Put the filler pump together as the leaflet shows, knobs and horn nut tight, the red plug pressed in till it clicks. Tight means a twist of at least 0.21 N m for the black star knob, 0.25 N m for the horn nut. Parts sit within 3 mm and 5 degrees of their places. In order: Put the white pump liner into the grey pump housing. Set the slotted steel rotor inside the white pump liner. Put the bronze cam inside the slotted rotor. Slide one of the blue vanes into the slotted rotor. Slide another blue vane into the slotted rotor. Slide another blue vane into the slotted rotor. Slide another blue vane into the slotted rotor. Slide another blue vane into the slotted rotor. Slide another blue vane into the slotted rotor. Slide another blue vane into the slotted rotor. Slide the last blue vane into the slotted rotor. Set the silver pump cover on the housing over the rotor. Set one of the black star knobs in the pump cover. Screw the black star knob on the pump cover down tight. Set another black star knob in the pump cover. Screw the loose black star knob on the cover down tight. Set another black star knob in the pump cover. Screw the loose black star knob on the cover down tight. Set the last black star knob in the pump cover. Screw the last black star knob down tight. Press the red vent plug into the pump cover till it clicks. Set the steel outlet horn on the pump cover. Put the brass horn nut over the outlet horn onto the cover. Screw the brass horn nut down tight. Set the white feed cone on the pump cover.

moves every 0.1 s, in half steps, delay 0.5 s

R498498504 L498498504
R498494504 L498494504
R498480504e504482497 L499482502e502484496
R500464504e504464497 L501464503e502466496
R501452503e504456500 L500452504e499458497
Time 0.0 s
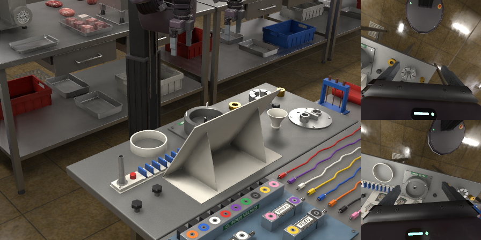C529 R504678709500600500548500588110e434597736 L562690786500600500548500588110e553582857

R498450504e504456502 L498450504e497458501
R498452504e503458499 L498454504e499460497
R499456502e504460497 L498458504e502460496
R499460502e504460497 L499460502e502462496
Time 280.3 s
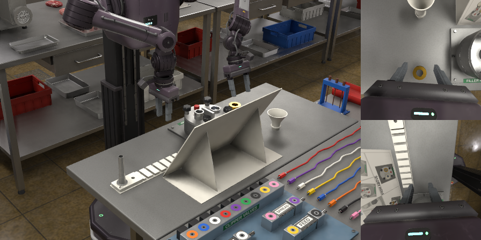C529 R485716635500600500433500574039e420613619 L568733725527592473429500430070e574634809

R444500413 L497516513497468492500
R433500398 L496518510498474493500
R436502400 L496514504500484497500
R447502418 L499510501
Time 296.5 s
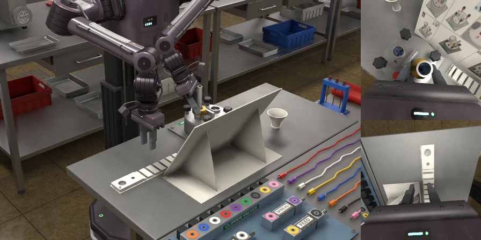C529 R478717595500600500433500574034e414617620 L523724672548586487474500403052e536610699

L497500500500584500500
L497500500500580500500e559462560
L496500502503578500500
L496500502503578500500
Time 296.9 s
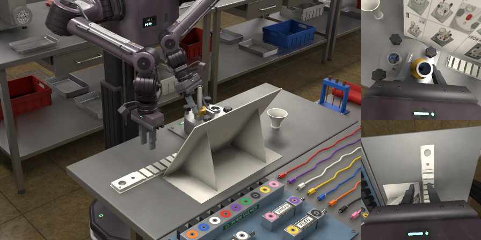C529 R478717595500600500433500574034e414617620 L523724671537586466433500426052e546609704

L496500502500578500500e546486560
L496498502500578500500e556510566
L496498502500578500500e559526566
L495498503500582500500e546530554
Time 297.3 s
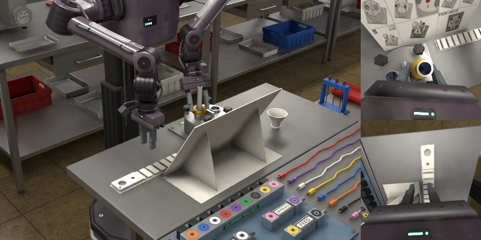C529 R478717595500600500433501574034e414617620 L522724671510586451402500479052e559602717

L495498503500588500500e536536540
L496500504500590500500e528542525
L496500504500590500500e516542503
L498500506500590500500e503540481
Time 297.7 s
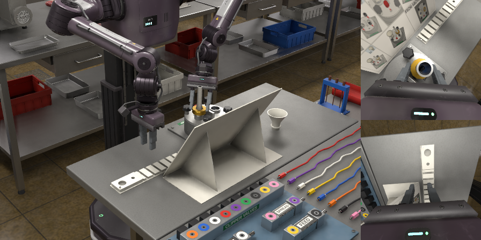C529 R477717595500600500433500574034e414617620 L522724671485587452405500531052e568601727

L498500506500590500500e490536459
L498500506500590500500e477530442
L498498506500584500500
L499498504500552500500e466498448
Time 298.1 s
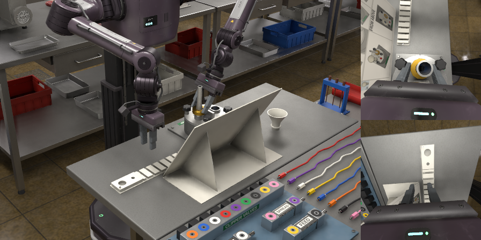C529 R477717595500600500433500574034e414617620 L521724672456587476453500588052e577610737

hold
L499498501500502500500
hold
L499500501500500500510
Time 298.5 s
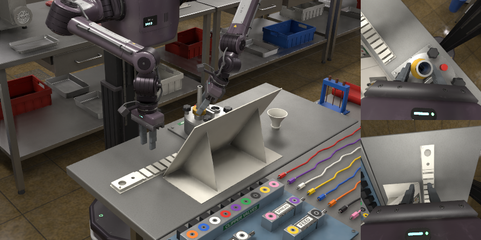C529 R477717595500600500433500574034e414617620 L521724673451587509518500598052e572614726

L499500501500500500508
hold
hold
L499498504500494500500
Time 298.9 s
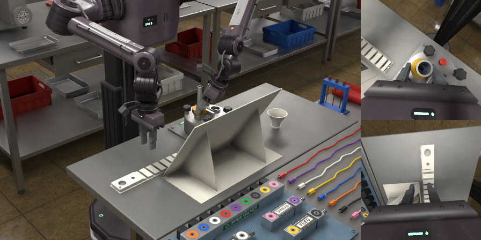C529 R478717595500600500433500574034e414617620 L521724673452587513526500597052e571614724

L499496504500462500500
L499494501500426500500
L500494503500412500500
L503494500499410501500
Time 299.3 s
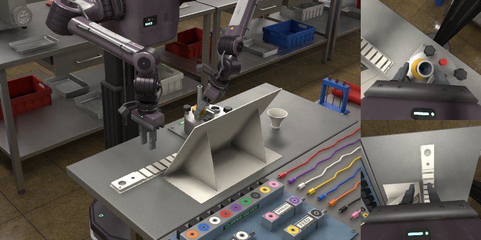C529 R477717595500600500433500574034e414617620 L521724672452587513526500597062e571614724

L501496496499410501500
L501498496500410500500e515522543
L503498497500410500500
L503498497500410500500
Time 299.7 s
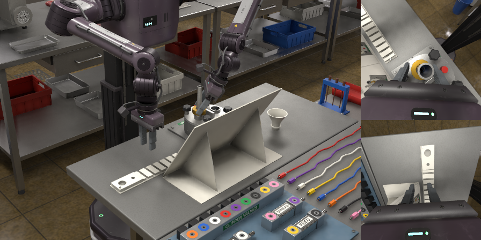C529 R477717595500600500433500574034e414617620 L520723672451587494488500599060e577617733

L506500500500410500500
L504500501499410499500
L506500502499416499500
L504500501500424500500
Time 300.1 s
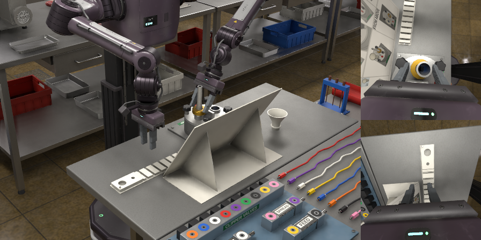C529 R478717595500600500433500574034e414617620 L521723671466587464427500569060e584624748

L504500501500428500500
L504500501500430500500
L504500504500430500500
L503500505501426499500e418480393
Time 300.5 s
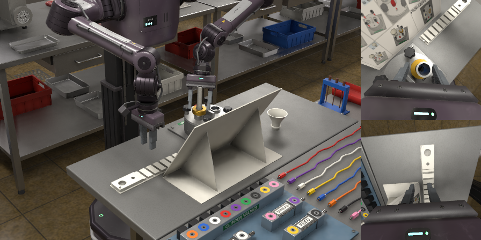C529 R478717595500600500433500574034e414617620 L522723671496587450400500507060e583629745

L503500505501422499500e396428389
L506500505501416499500e388416409
L506502508501410499460e395438434
L503502508501432499460e431468463
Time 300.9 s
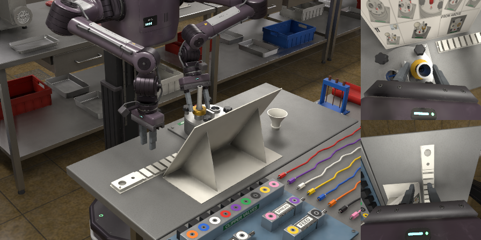C529 R477717595500600500433500574034e414617620 L523723671522587455411499454060e575636727

L503498505500470500460
L503500505500494500460
L501498501497500500490
L500500500497526500490e503472505
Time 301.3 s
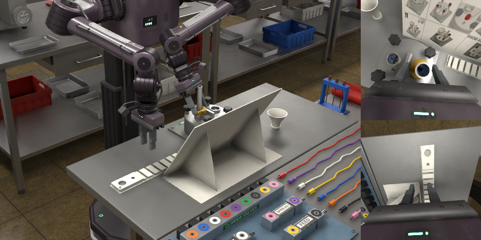C529 R477717595500600500433500574034e414617620 L523724671544587477454500411060e554625705

L500500497499562501490e512450516
L500500497499584501500
L498500496499590501500e565472547
L497500497499588501500
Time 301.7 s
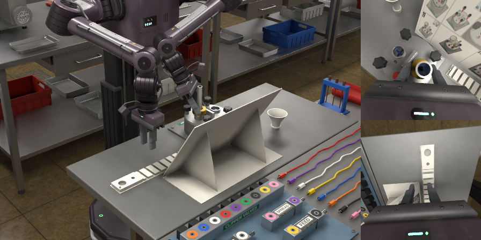C529 R478717595500600500433500574034e414617620 L524724672549587487474500403052e545621700

L496500499500584500500
L497502500500580500500
L497500500501576501500e551468569
L496500502501576501500
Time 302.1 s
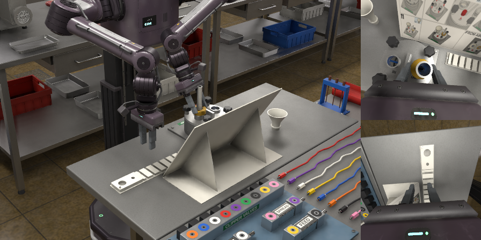C529 R477717595500600500433501574034e414617620 L523724671537587466432501426052e548613704

L494500500500582500500
L493500502500588500500e548510564
L493500502500590500500e557538569
L495500503499592501500e546548554
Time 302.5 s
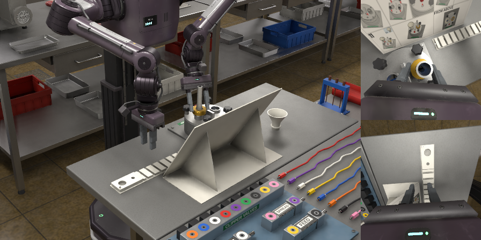C529 R478717595500600500433500574034e414617620 L522724671510587451402501481052e563607717

L493500505499592501500e529546528
L495500506500590500500e516546506
L495500506500590500500e505544486
L496500507500592500500e489538458
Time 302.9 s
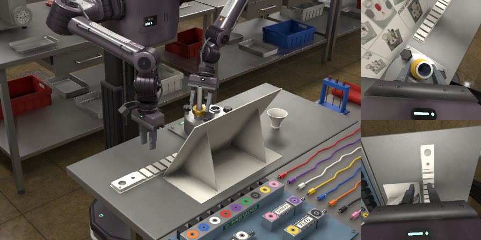C529 R478717595500600500433500574034e414617620 L522724671479587455410501543052e572604731

L496500507501592501500e470518434
L496500507501586501500
L498500506501554501500
L497500503500520500500
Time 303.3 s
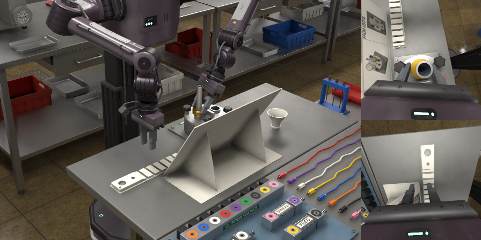C529 R477717595500600500433500574034e414617620 L521724672454587483467501594052e579615737

hold
hold
L497500503500500500510
L497500503500500500508
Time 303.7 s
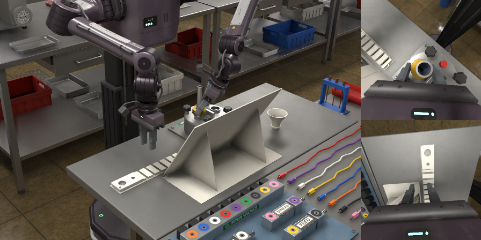C529 R478717595500600500433500574034e414617620 L521724673451587511522500597052e573615727

hold
hold
L499498504500496500500
L500496503500464500500
L500494500500428500500
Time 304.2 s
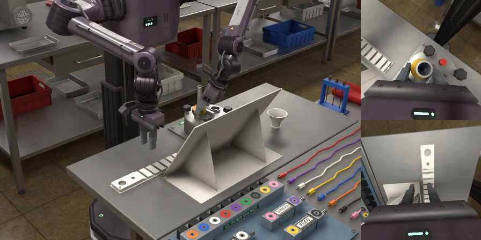C529 R478717595500600500433500574034e414617620 L521724673452587513526501597052e571615724

L503494500500412500500
L503494500500410500500
L501496499499410501500
L501498496499410501500
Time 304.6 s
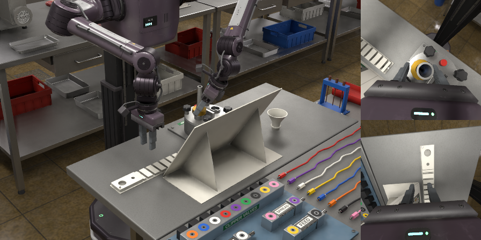C529 R477717595500600500433500574034e413617620 L520724673452587512525500597060e571615724

L503498497500410500500e509522526
L503498497500410500500
L504500498500410500500
L506500500500410500500
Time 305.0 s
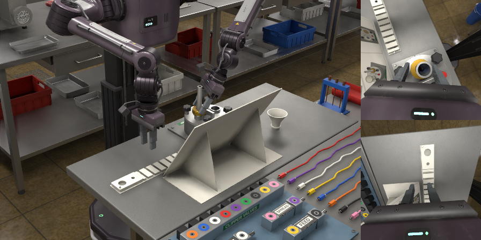C529 R478717595500600500433500574034e414617620 L521723672454587482464500593060e582621742

L507498501500416500500
L506500502500424500500
L504500501500428497500
L504500501500428497500
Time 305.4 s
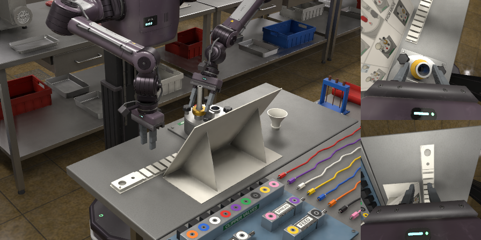C529 R477717595500600500433500574034e414617620 L521723671475587456413500549060e584627749

L503500503500430500500
L502500504500426500500e420484397
Re507504498 L505500507501422499500e400430393
L507500507501418499500e393416410
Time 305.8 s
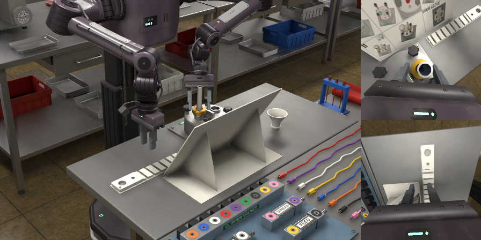C529 R478717595500600500433500574034e414617620 L522723671506587451401499487060e581632737

L506502508501412499500e398436434
L503502508499430499460e428466460
L502500507499466499460e466488484
L503498505500492500460
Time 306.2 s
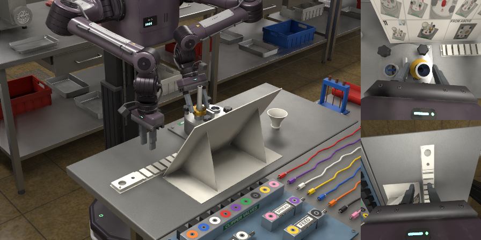C529 R477717595500600500433500574034e414617620 L523723671530587461422499437060e566635716

hold
L500500503500500500460
L500500503500500500490
L500500500500522500490e497476503
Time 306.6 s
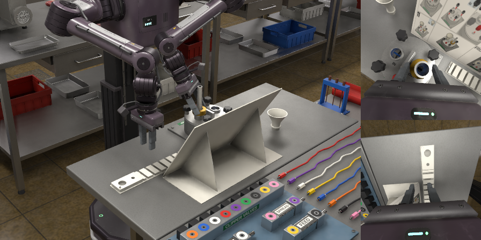C529 R477717595500600500433501574034e414617620 L523724671548586485470500405060e546621701

L499500499500558500490e509452514
L499500499500582500500
L497500497500590500500e562472544
L497500497500588500500
